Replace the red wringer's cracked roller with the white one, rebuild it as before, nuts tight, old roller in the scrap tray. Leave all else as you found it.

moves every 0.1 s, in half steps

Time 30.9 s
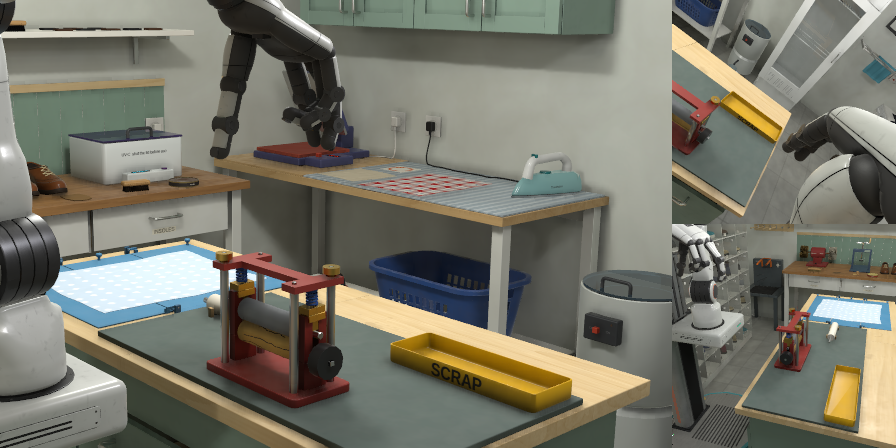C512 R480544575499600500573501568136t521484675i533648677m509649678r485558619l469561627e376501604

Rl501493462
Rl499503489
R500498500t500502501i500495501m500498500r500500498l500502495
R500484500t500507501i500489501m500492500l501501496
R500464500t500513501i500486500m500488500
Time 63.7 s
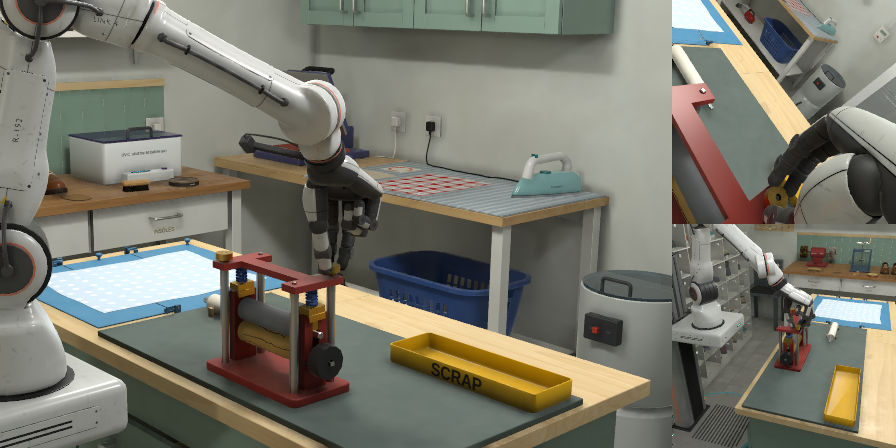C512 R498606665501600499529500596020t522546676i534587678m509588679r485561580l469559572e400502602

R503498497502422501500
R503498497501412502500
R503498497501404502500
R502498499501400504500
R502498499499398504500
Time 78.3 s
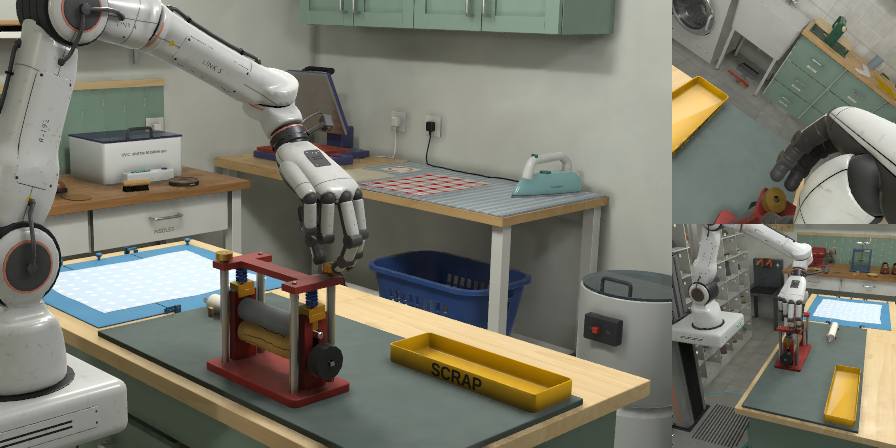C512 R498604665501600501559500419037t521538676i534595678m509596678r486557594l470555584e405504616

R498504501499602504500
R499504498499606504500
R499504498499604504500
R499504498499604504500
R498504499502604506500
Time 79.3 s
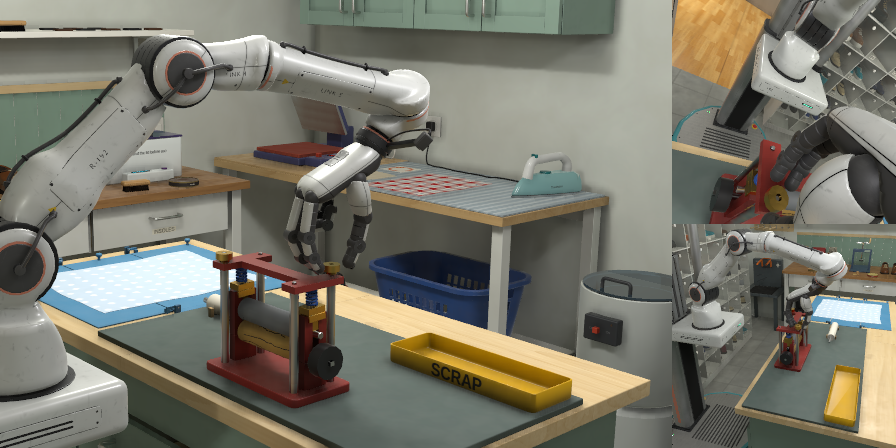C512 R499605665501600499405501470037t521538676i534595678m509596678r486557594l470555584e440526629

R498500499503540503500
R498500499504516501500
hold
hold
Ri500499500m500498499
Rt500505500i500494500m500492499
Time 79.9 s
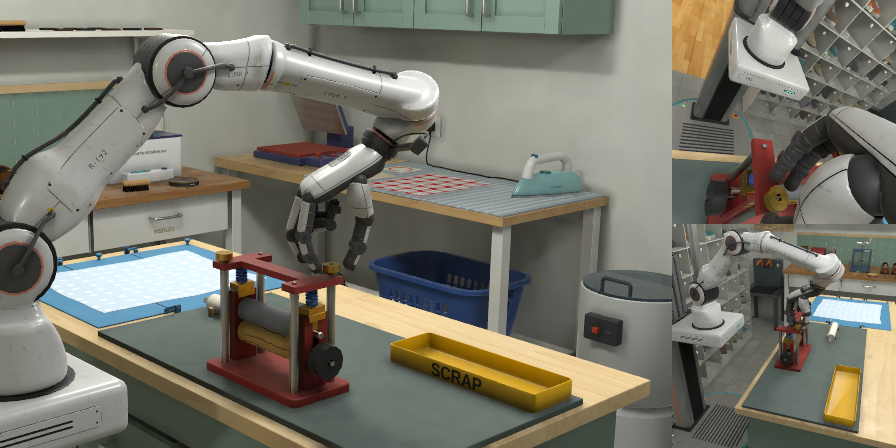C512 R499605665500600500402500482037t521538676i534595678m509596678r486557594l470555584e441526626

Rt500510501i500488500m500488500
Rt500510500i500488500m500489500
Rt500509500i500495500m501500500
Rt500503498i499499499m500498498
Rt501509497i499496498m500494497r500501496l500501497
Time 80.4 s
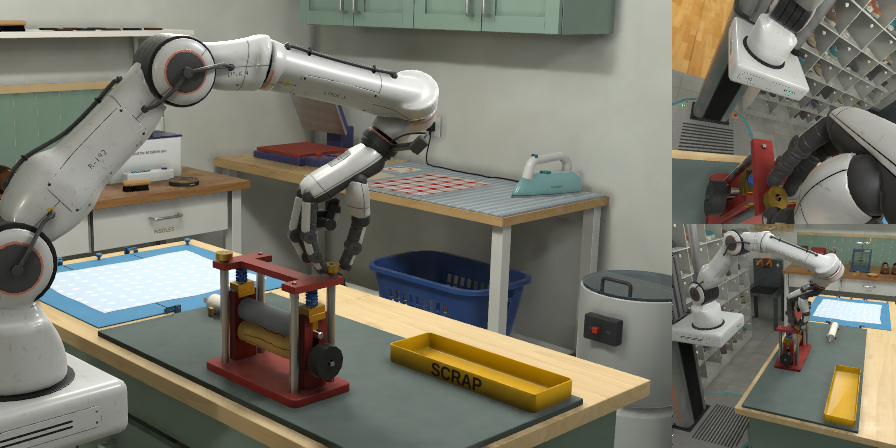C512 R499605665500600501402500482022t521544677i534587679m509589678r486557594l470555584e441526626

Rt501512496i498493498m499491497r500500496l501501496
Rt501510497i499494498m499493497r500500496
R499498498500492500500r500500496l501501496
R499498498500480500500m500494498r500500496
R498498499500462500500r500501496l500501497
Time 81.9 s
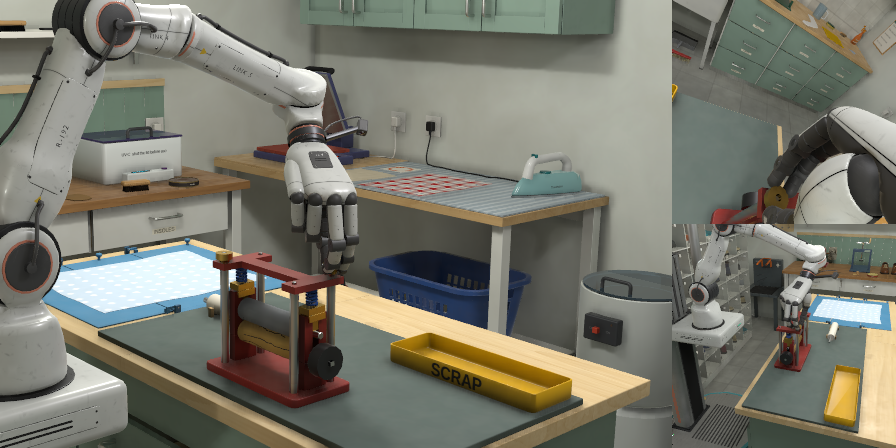C512 R498605665499600501541501409020t522545676i534586678m509587678r486560580l469559572e412508623

R498496499501398498500
R499496498501400498500
R499496496503402497500
R498496499503408495500
R498496499503418495500
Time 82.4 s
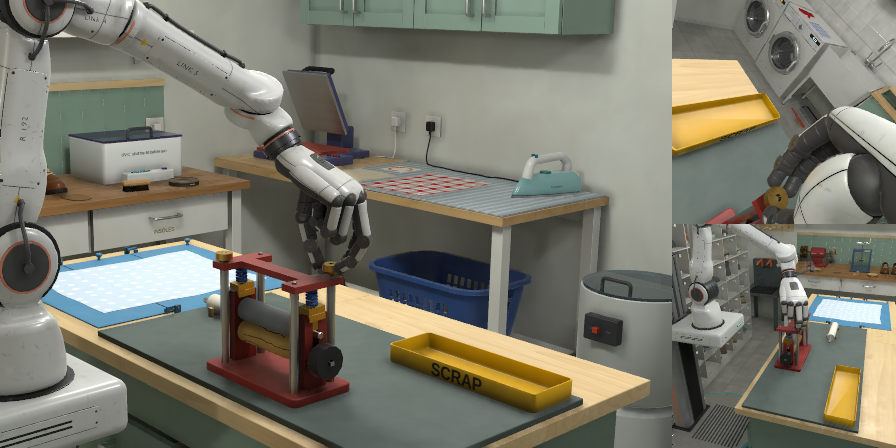C512 R498605665499600500597501478020t522545676i534586678m509587678r486560580l469559572e394501604

R498496499501430498500
R499496498502442499500
R499496496504450499500
R499496496503456497500
R499496498503462497500t500514496r500501499
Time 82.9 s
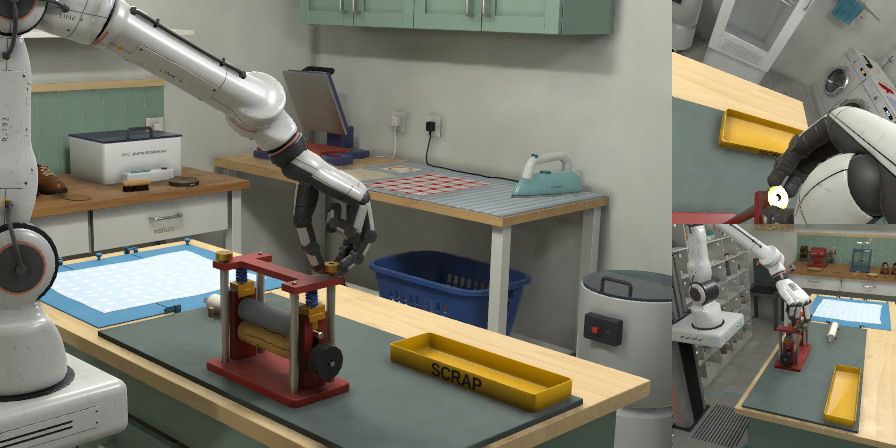C512 R498605665500600499595501531020t522545676i534586678m509587678r486560580l469559572e389501599

R499496498502464499500
R501496498502466499500
R501496498502466499500
R501496496502464499500
R501496496502464499500
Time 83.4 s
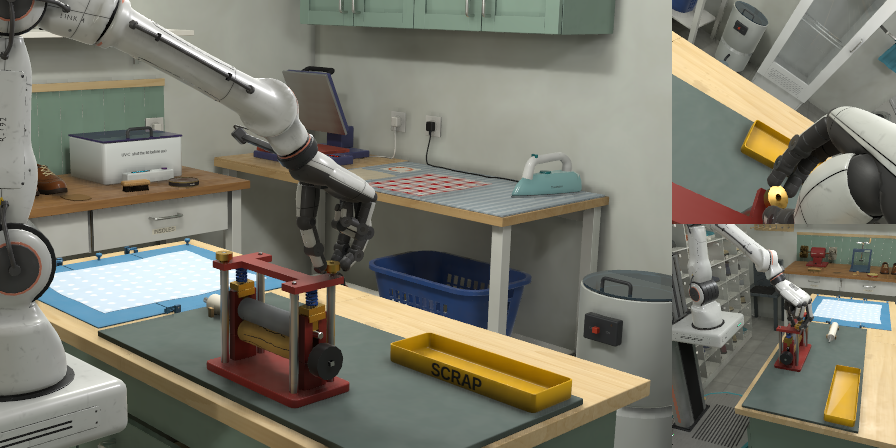C512 R498605665500600500579500561020t522545676i534586678m509587678r486561579l469559572e390501599

R501498498502460499500
R501498498500456500500
R501498498501450502500
R501498498502444501500
R501500498502438501500
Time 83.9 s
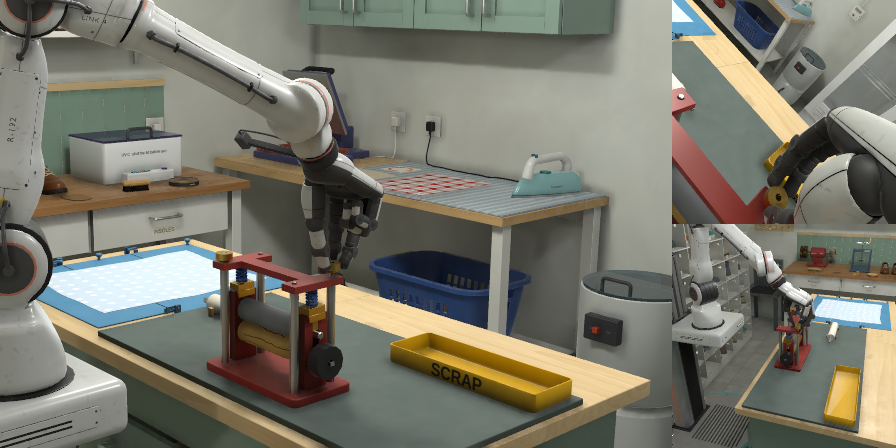C512 R498605665500600500545500589020t521545676i534586678m509587678r486561579l469559572e398501601

R499500498502428499500
R499500498500420500500
R501500498501410502500
R501502498499404502500
R499502498499402502500
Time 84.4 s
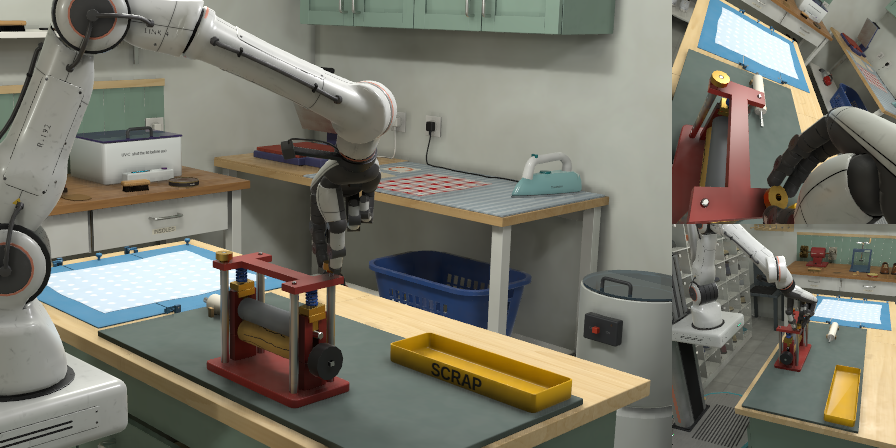C512 R498605665502600501470500595020t521545676i534586678m509587678r486561579l469559572e419507606

R499502498499400502500
R499502498497418505500
R499500498497438503500
R499498498497464503500
R499496498
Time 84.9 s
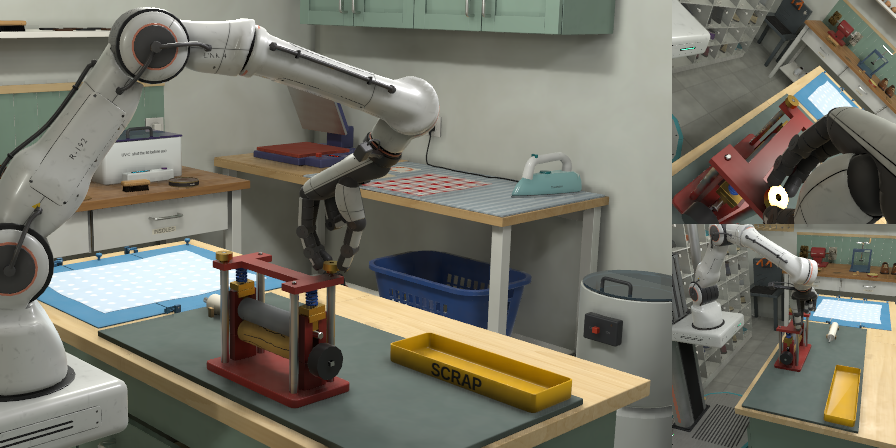C512 R498605665501600502417500556020t521545676i534586678m509587678r486561579l469559572e435517614

R499496498499498502500
R498494499
hold
hold
hold
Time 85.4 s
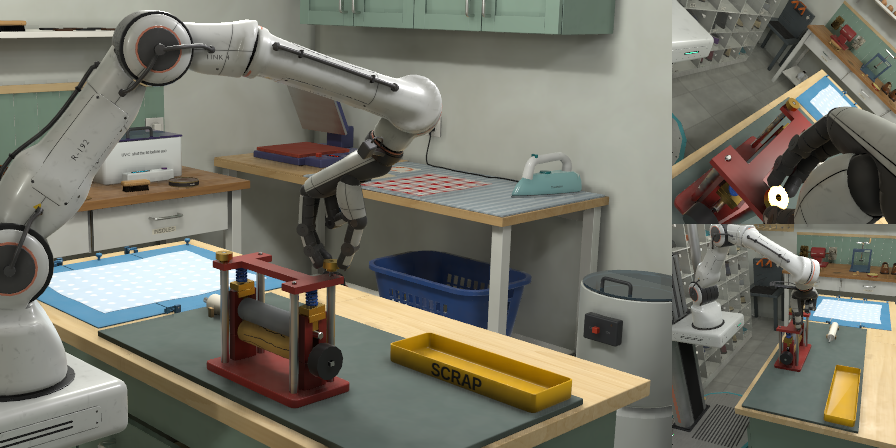C512 R498604665500600501416499555020t521545676i534586678m509587678r486561579l469559572e435517615

R498482499
R498466499
R501458502500504500500
R505464509500508500500
R510488522500516500500
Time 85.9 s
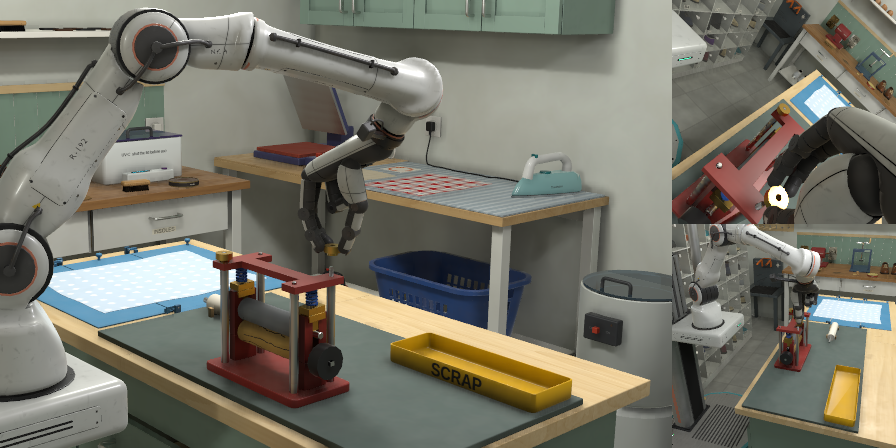C512 R499597666500600501418499557020t521545676i534586678m509587678r486561579l469559572e434517614

R514516536500524500500
R522542550500534500500
R527560559500540500500
R528568565501544498500
R529568567503546497500
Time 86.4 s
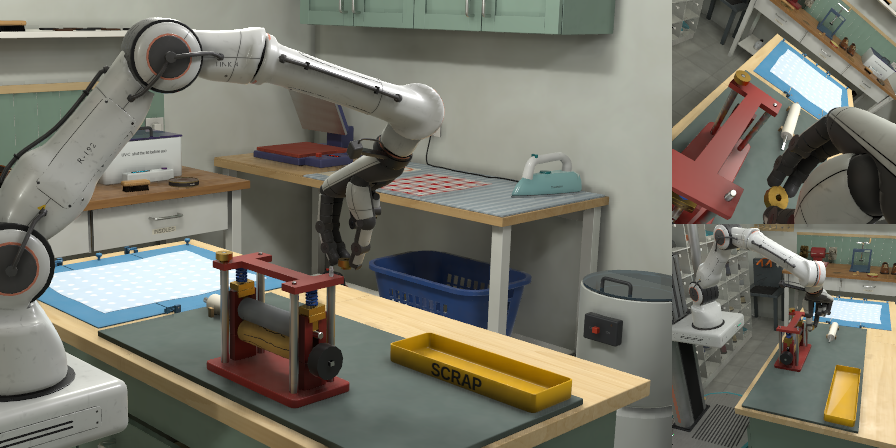C512 R505609680499600499440500580020t521545676i534586678m509587678r486561579l469559572e438520618

R529568567503546497500
R528568565503546497500
R529570569503546495500
R531568566503546495500
R529570569503546495500
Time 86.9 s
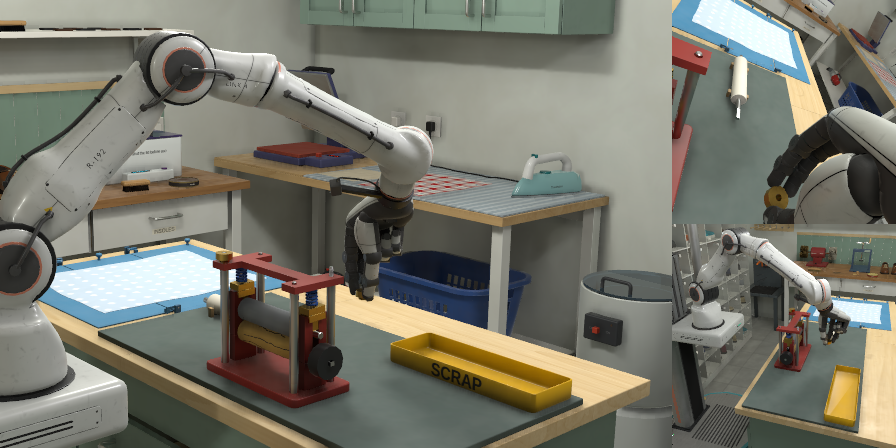C512 R514627698498600499479501598020t521545676i534586678m509587678r486561579l469559572e442525624

R528570565503546495500
R529570567503546495500
R528570563503544495500
R522574548503534495500
R512572530503520495500
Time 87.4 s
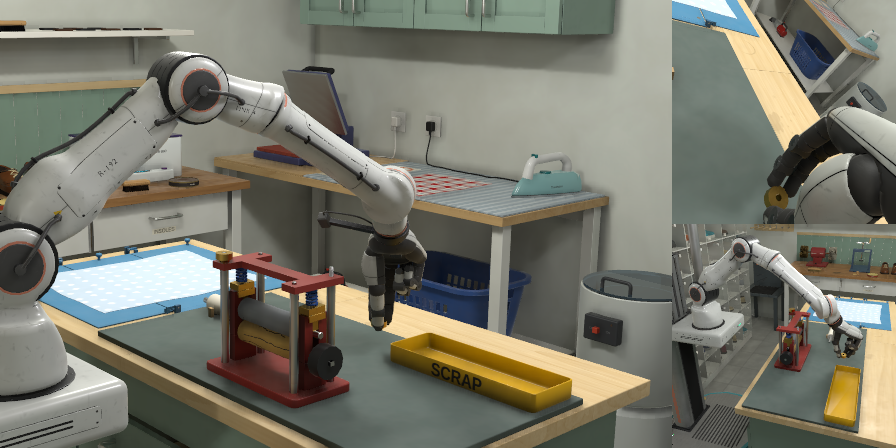C512 R521647715498600499517501598020t521545676i534586678m509587678r486561579l469559572e445533633

R505556511503510495500
R499538504
R498518499
hold
hold
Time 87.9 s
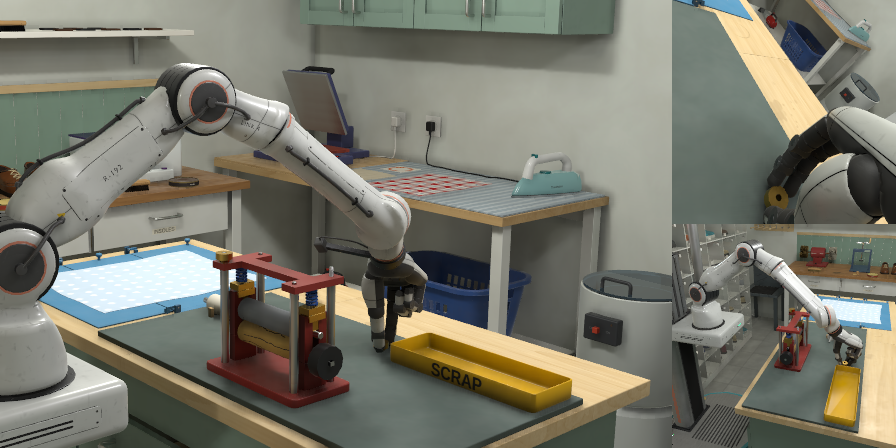C512 R522656717500600500522500598020t521545676i534586678m509587678r486561579l469559572e447537635

hold
Rt501507498i499496499m500495498
Rt500499500i500499500m500499500
Ri500501500m500501500
Rt500499500i500502500m500502500
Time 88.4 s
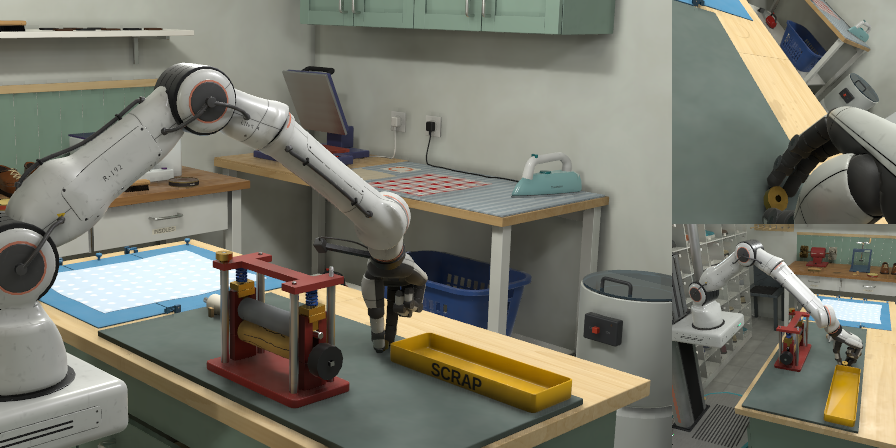C512 R522656717500600500522500598023t521543676i534587678m509588679r486561579l469559572e447537635

Rt500499500i500503500m500503500
Rt500498500i500503500m500503500
Rt500492500i500509500m500509500r500500504l501498504
Rt500492500i500510500m500509499r500498505l500498505
Rr500497510l501498508
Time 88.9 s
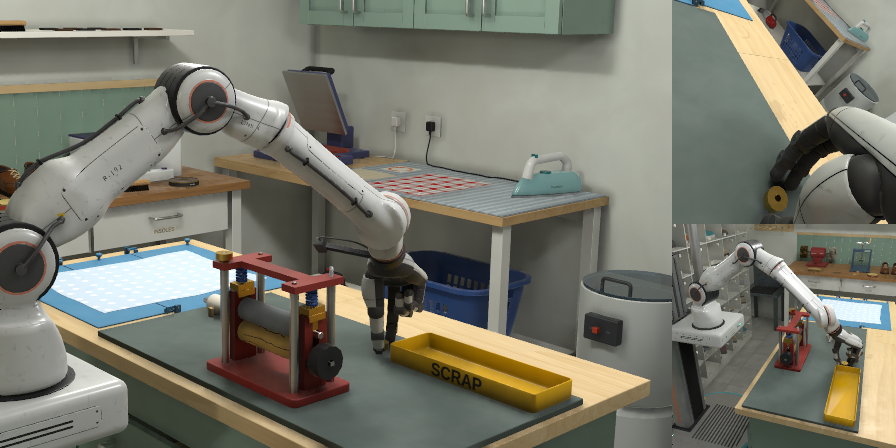C512 R522656717500600500522500598041t521535676i534597678m509598678r486559584l469557576e447537635

Rt501498500l501498506
Rt501499500r500500505l500500504
Ri499500500r500500503l500500502
Rr500500503l500500503
Rl501500502
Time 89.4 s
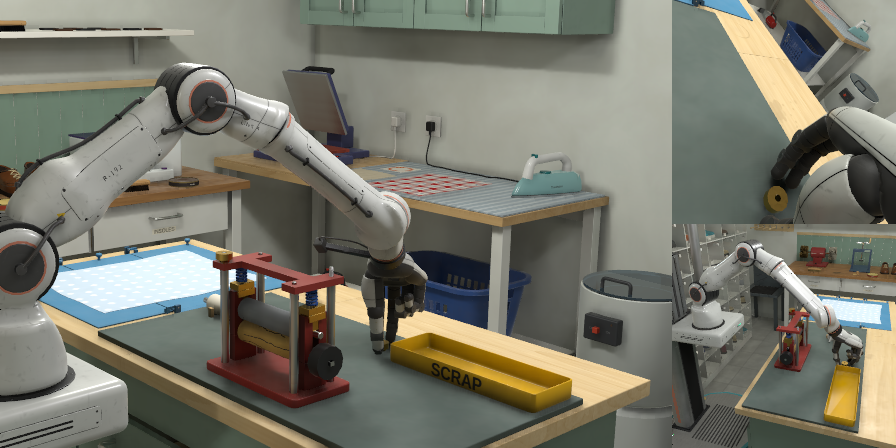C512 R522656717500600500522500598044t521534676i533599678m509599678r486558592l469556583e447537635

R499488498r500499502l501500502
R499470498
R499444498
R498420499
R496402499500502500500
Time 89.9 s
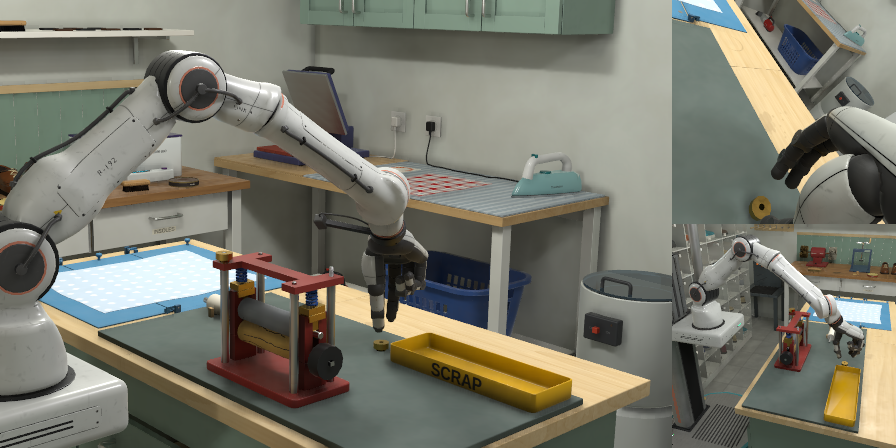C512 R522643717500600501522499598044t521534676i533599678m509599678r486557594l470556585e444532633

R493396496500508500500
R483396492501518502500
R472402487501528502500
R467416484498534501500
R462434484498540501500
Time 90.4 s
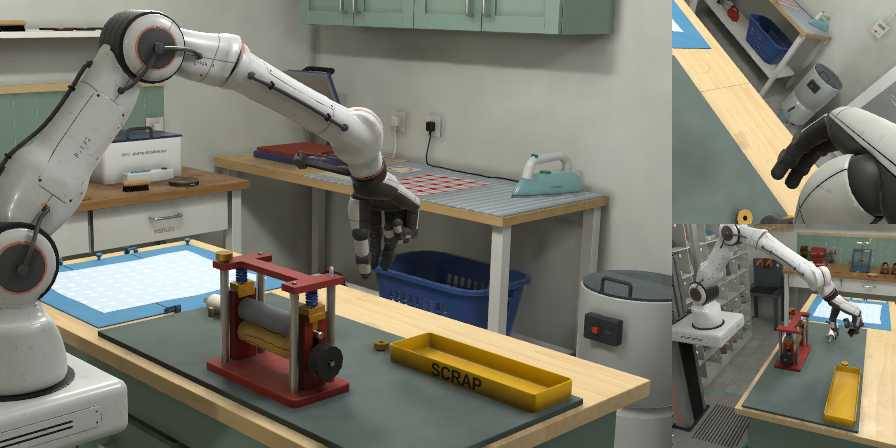C512 R516618714500600501544499590044t521534676i533599678m509599678r486557594l470556585e430517626

R461452486498540501500
R463466485498538501500
R467474486498536501500
R469480486498534501500
R469486486498532501500
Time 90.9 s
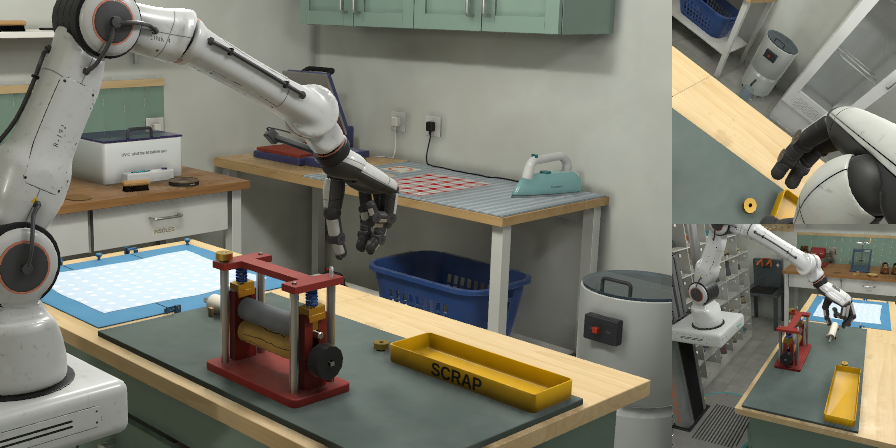C512 R507610710500600501572499569044t521534676i533599678m509599678r486557594l470556585e415509621

R468488488498530501500
R470490488498532501500
R467490486498534501500
R465490485498536501500
R460488484498540501500
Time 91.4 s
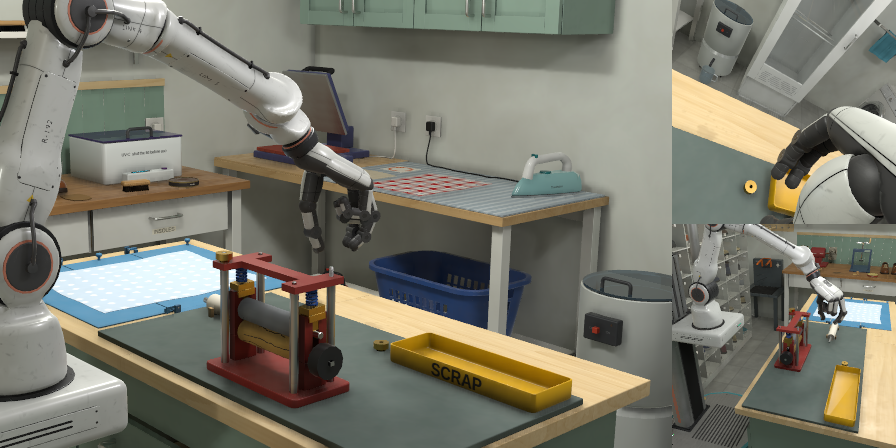C512 R499607707500600502591499542044t521534676i533599678m509599678r486557594l470556585e406505617

R453486482498548501500
R446484478497558503500
R439480473497568503500
R434478473496572501500
R432478471496576501500
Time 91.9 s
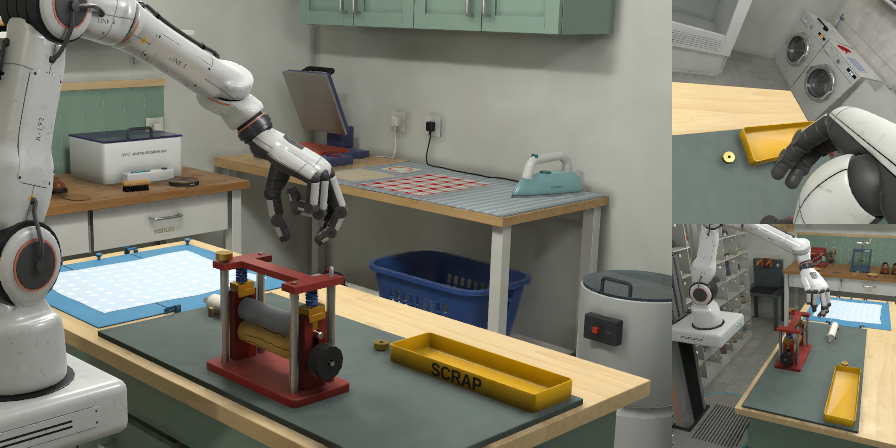C512 R484601700501600502599499484044t521534676i533599678m509599678r486557594l470556585e399503616

R432480471497576503500
R430482472497576505500
R430480472495574505500
R431480469495574505500
R429480470497578505500
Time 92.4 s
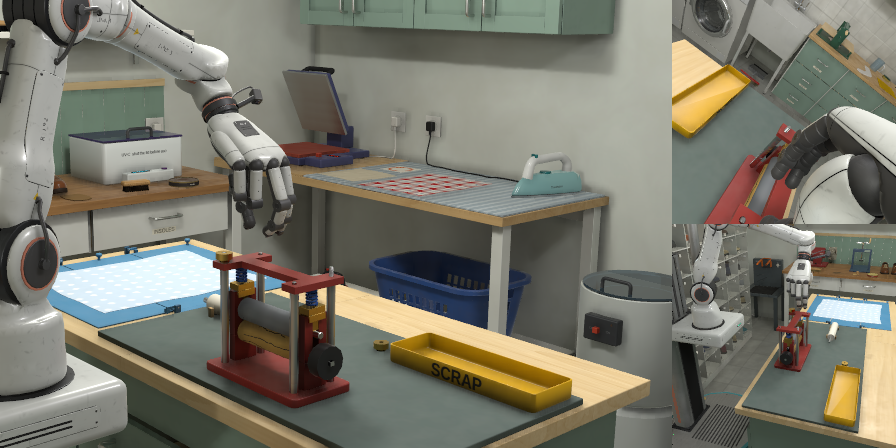C512 R466595692502600502564500423044t521534676i533599678m509599678r486557594l470556585e398505622

R432480471497576505500
R437482474498570507500
R446490478498558507500
R462502482497542505500
R476512488497530505500
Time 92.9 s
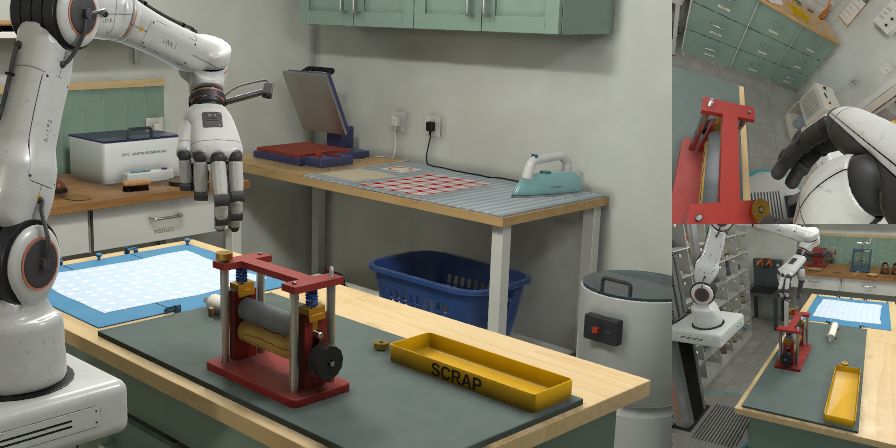C512 R452592687502600501515501401044t521534676i533599678m509599678r486557594l470556585e399506626

R490520494499524504500
R499522498499530504500
R501522498499546502500
R499520498501560502500
R499522498501570502500
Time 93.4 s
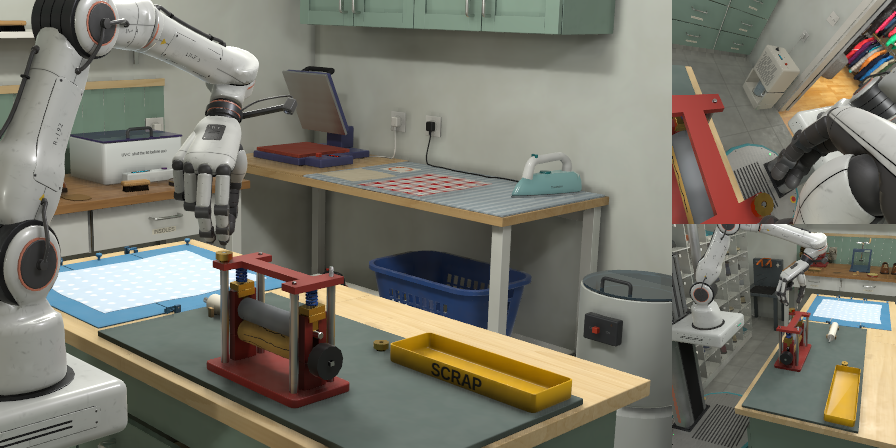C512 R451598687501600500473501404044t521534676i533599678m509599678r486557594l470556585e405510631

R501518496501574502500
R501512496501570502500
R501504496502558501500
R501502498502542501500
R499498498502524501500
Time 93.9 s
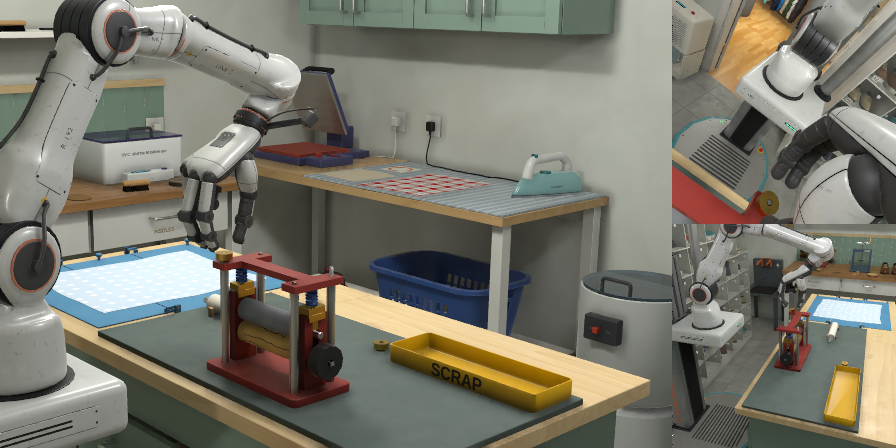C512 R452601687500600500428500431044t521534676i533599678m509599678r486557594l470556585e413512633

hold
hold
hold
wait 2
R501500496
hold
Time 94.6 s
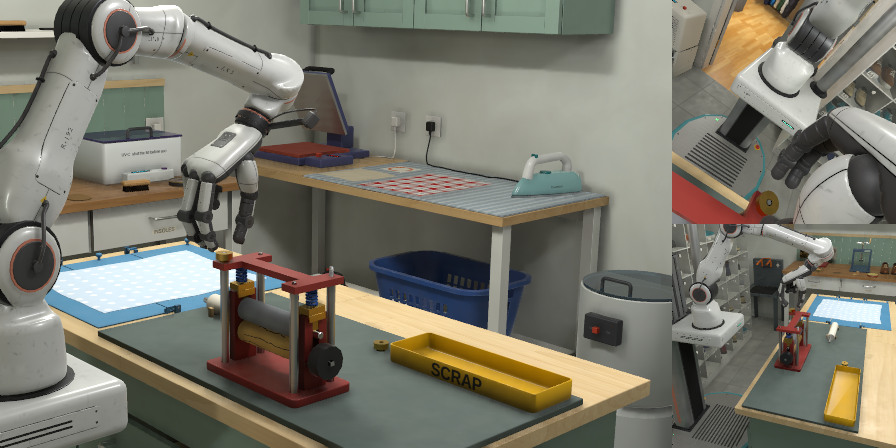C512 R452601686500600500427500432044t521534676i533599678m509599678r486557594l470556585e413512632

hold
R499498496
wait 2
R501508498
R503520497t500504500i500497500m500498500r500500499l500500499
R503522497t500501500i500498500r499500500l500499500
R499516498500502500500t500503500m500499500
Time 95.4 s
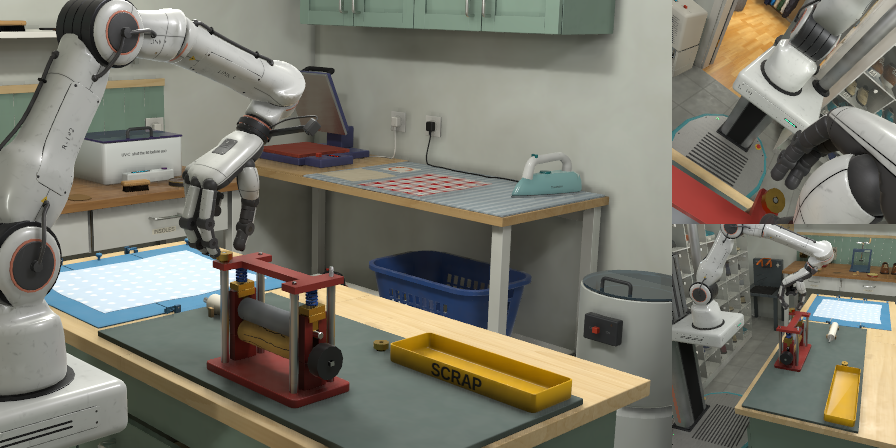C512 R452604686500600500427500432040t522536676i533597678m509598677r486557593l470556584e414513633

R499508498t500508498i500496499m500496499r500501497l501500498
Rt500501500i500499500m500499500r500501500l501500500
Rt500505499i500496499m500497499r500501498l501500498
Rt500496501i500502500m500501501r500500502l500500501
Rt500499501i500499500m500499501l500500501
Rt500504501i500494501m500494501
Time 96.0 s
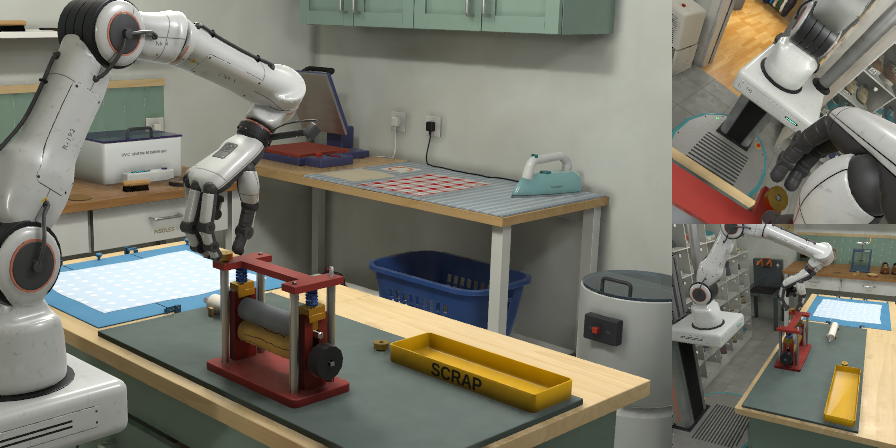C512 R452606686500600500426500432035t522539676i533595678m509596678r486557593l470555584e414513633

Rt500510500i500490500m500488500
Rt500511500i500489500m500488500
Rt500505499i500498499m500498499r500500499l500500499
Rt501515495i499495497m499495496r500500496l501501497
Rt502525491i498490496m499490494l501501496
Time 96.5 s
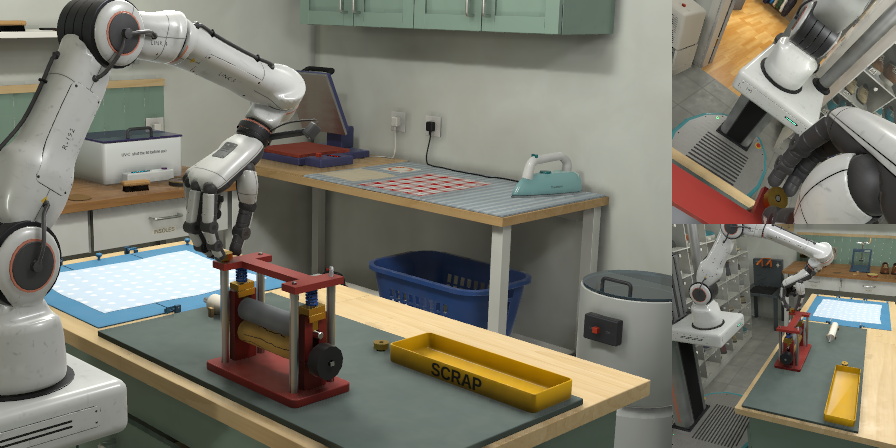C512 R452606686500600500426500432021t522546677i534587678m509588678r486557592l470556583e414513633

Rt502525491i498489496m499489494r500500496l501501496
R497498497500498500500t502525492i498487497m499487495r500500496l501501496
R497498497500488500500i498487496r500500496
R497498497500474500500r500501496l500501497
R498500499500456500500t502525491m500488495r500501496l500501497
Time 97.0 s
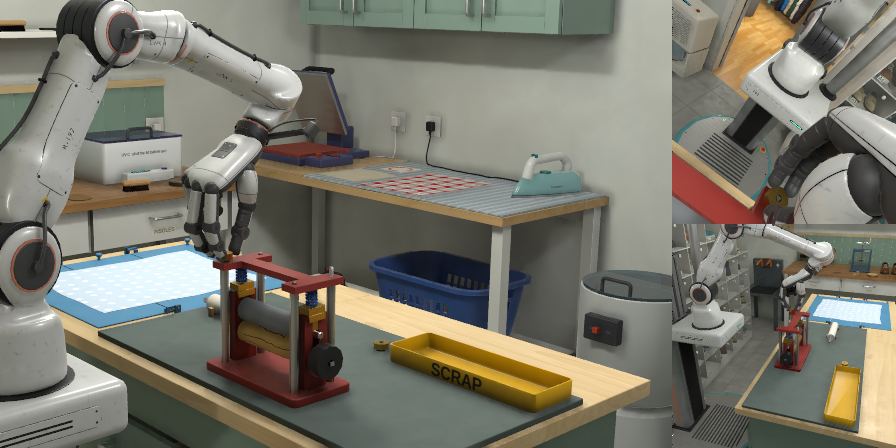C512 R452605686500600501433500426019t522547676i534586678m508587677r486557586l470557577e413513634

R498500499500440500500t502523493i498490497m500490496r500501496l500501497
R497500497500418500500t502525491i498488496m500488495r500501496l500501497
R497500497499400498500l500501497
R497500497499390498500r499502498
R497500497499390498500m500489495
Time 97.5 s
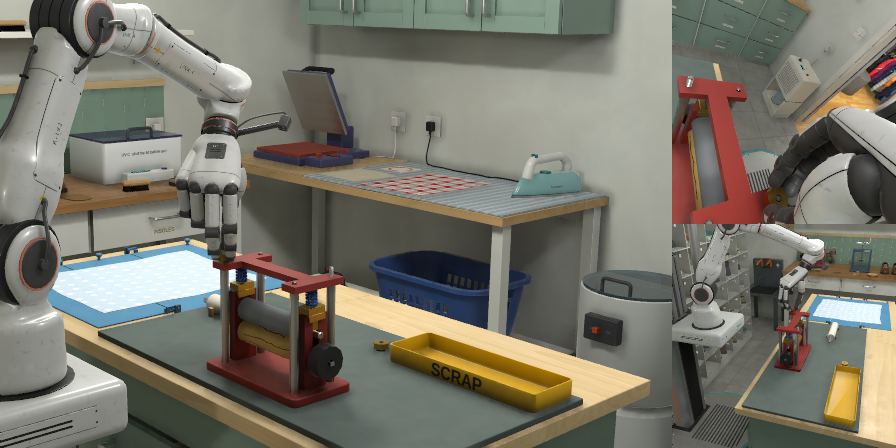C512 R452605687499600501506502400019t522547676i534586678m509587677r486559581l469559573e403509630

R499498496499392496500
R499498496499388496500r500502499
R499498496499390496500
R500498494499390498500
R500498494501394498500
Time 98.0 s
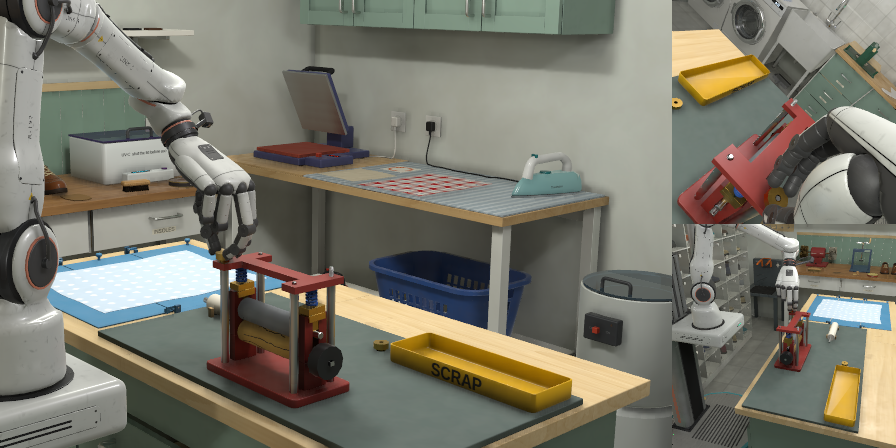C512 R452605687499600500588501453019t522546676i534586678m509587677r486561580l469559572e390501608

R500498494501396498500
R503496495503406497500
R503496495503416497500
R503498495503426497500
R503498495503438497500
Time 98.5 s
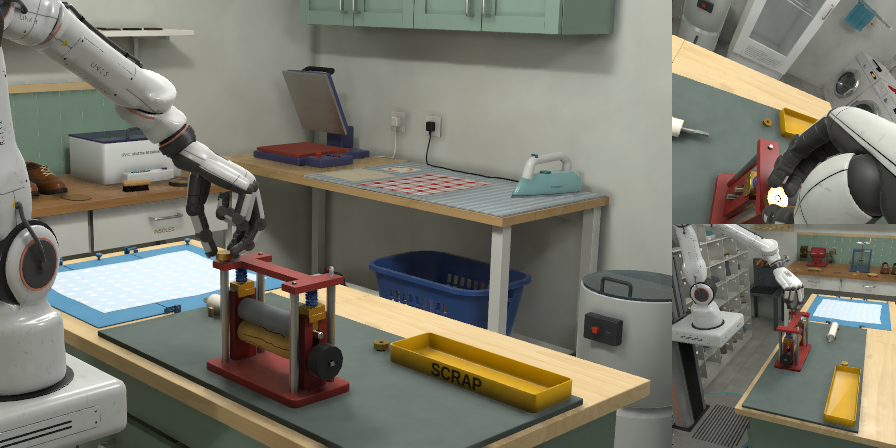C512 R451606686499600499594501535019t522547676i534586678m509587677r486561580l469559572e380501585

R503496495504448499500
R503496497502456499500
R505496496501458498500
R505496496503462497500
R505496496504466499500
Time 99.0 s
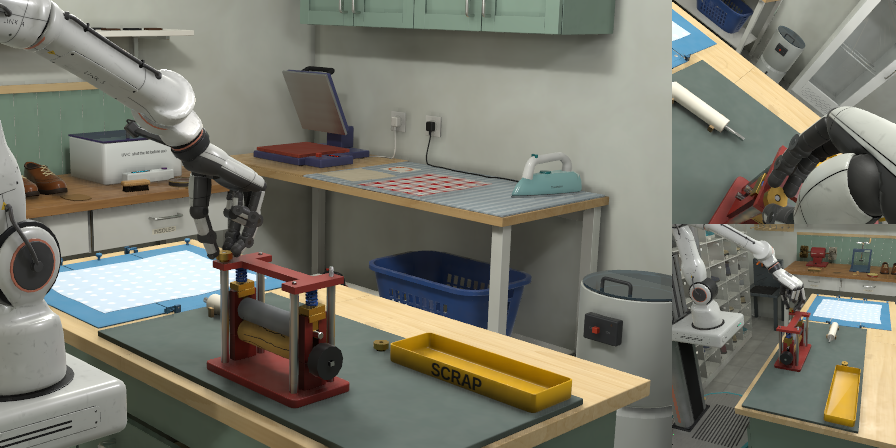C512 R451606686500600499570501571018t523547676i534586678m509587677r486561580l469559572e375502583

R506496498502468499500
R506496498502466499500
R506496498502466499500t500525491
R508498498502464499500
R508498498502462499500
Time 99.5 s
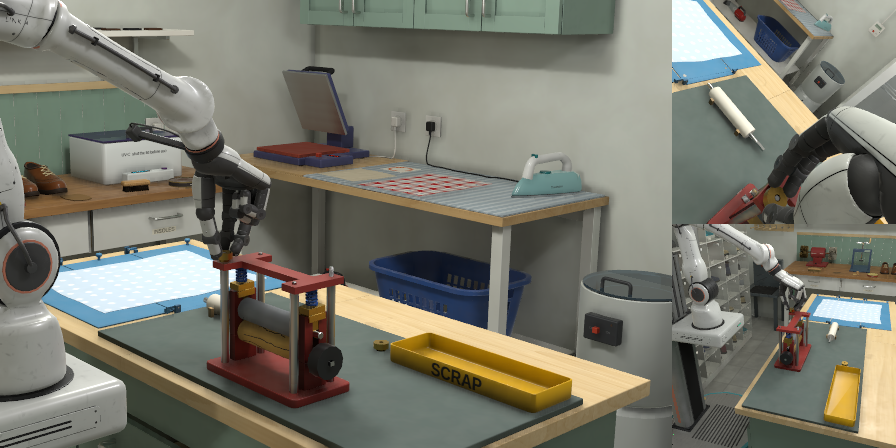C512 R451606686500600499544501590018t523547676i534586678m509586677r486561580l469559572e375502586

R506496498502458499500
R506498498502454499500
R508498500502448499500t499523492i498489496m499491496
R508498500500440500500t499521493i498490497m499492497
R508498500500432500500
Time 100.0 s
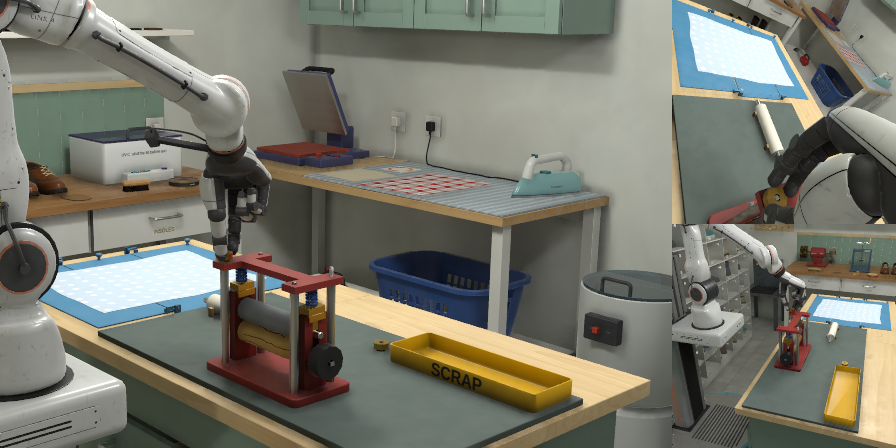C512 R451606686501600500499500600018t523547676i534587678m509587677r486561580l469559572e383501594

R506498500501422502500t499519494i498490497r500499501l501500501
R506498500501414502500
R506500500501404502500t498515496i498492498m500494498r500499502l501499502
R504500501500398500500t498510497i499494498m500496499
R505500503498404501500t497504499i499496499m501499500r500499503l501499503
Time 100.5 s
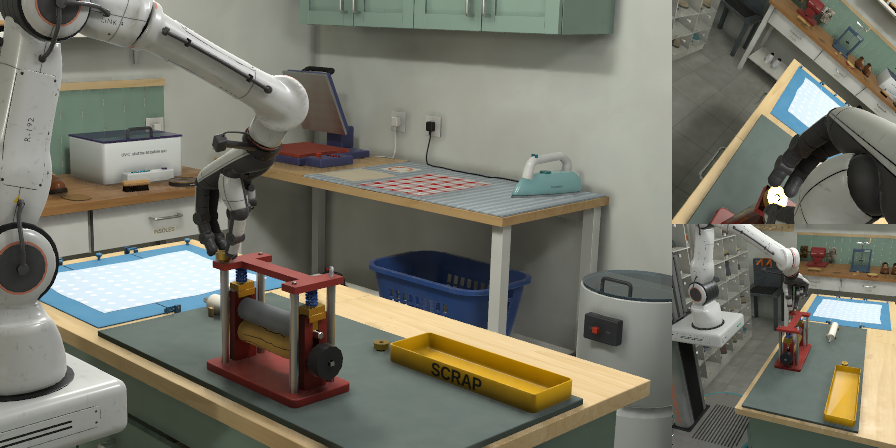C512 R452605686501600501425500566019t522547676i534587678m509587678r486560582l469558574e403503609

R505500503499424502500t497503499i499497499r500499504l501499504
R502502501499450502500m500498499r500499504l501499504
Rr500499503l500499503
Rt500503499i499495498r500499502
R501500498498500501500t500504499
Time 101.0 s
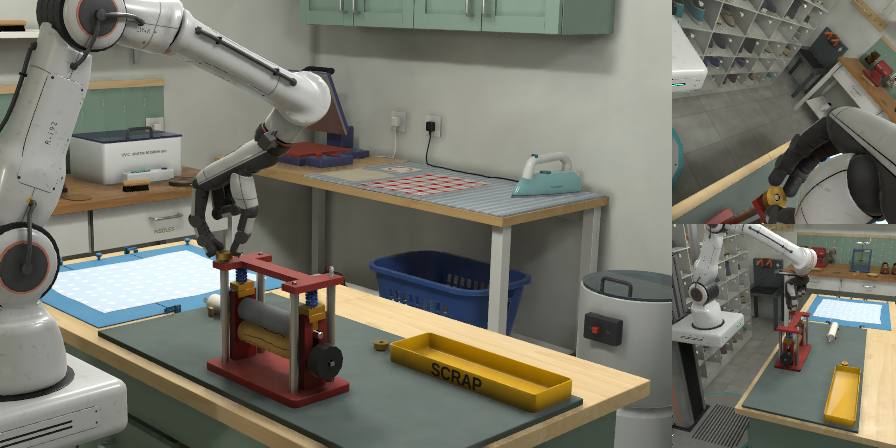C512 R452605686500600501406500534020t520547676i533588678m509587678r486558587l469557579e411506617

hold
hold
R499502498500504500500t500502500i500497500m500499500
R497502497500510500500t500499500i500500501m500500501
R499502496500520500500i500501500m500501500
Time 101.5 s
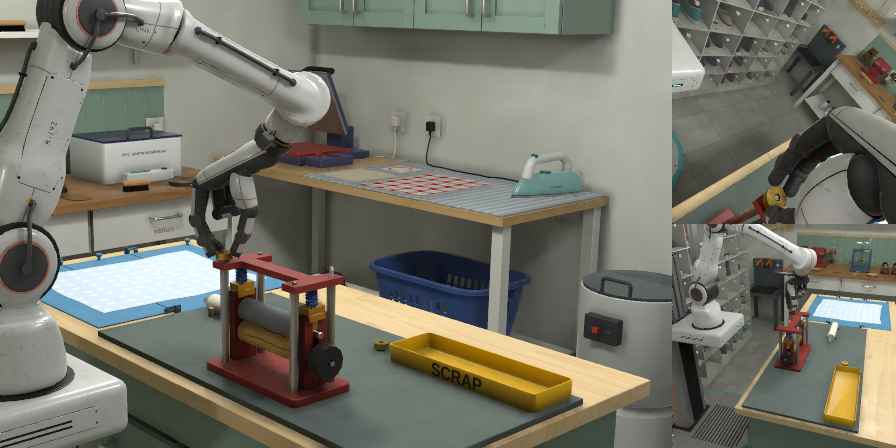C512 R452605686500600500407500536021t520546676i534588679m509587678r486558588l469557579e410506617

R499502496500534500500t500499500i500502500m500502500
R499500496500550500500t501498500i500503499m500503499
R499498496502566499500t501497500i500503500m500503500
R499496496502584499500t502493500i500505500m500506500r500499502l500499502
R499494496502596499500r500500503l500500502
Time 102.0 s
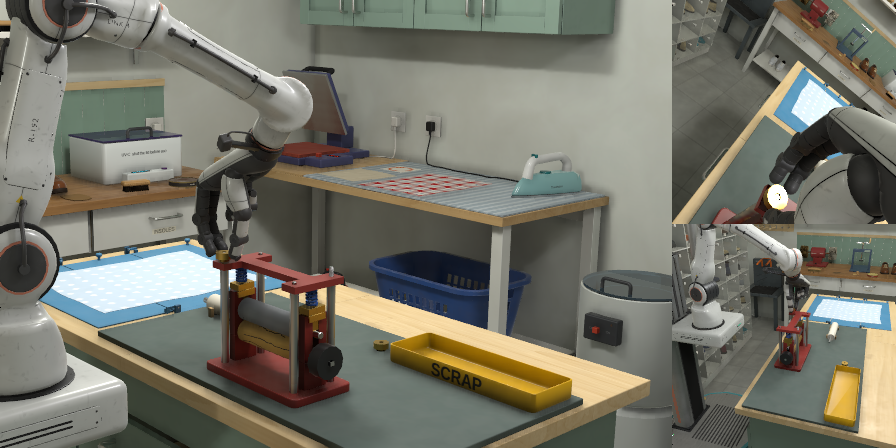C512 R452606686500600499437501578030t520542676i534593678m509593678r486558588l469556580e400502607

R499494496502592499500r500500503l500500502
R497494497504586499500r500500503l501500502
R498494499503578497500r499500503l501500502
R498494499503570497500r500499502l501500502
R499496498501560498500r500499502l500499502
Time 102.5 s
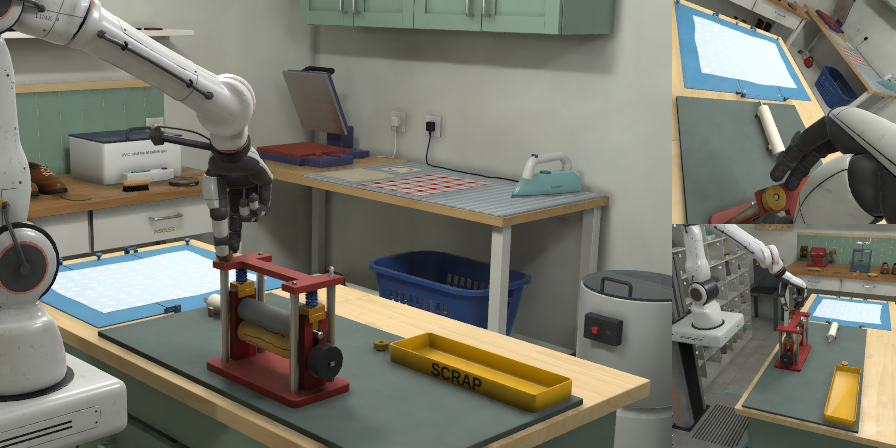C512 R451605686499600500509500600037t521537676i534595678m509596678r486558593l470556583e381501593

R499498498501552498500
R498498501501546498500l500500501
R498498501501542498500
R500496500500538500500
R500498500500534500500
